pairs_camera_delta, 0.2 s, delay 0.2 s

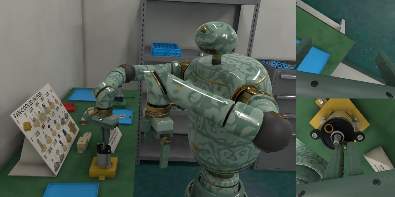R -179 176 1111, -4 94 34, -87 -20 45, 9. L 21 155 771, -5 94 33, 34 33 -88, 110. Base. Camera 672, 5 -94 -33

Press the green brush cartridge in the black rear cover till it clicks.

R: position x=+0 y=+1 z=+0 rotation rx=+0.2 ry=+0.1 rz=-0.4 grip=+15 | L: position x=+0 y=+0 z=+0 | base forward=+0 left=+0 turn_left=+0.0
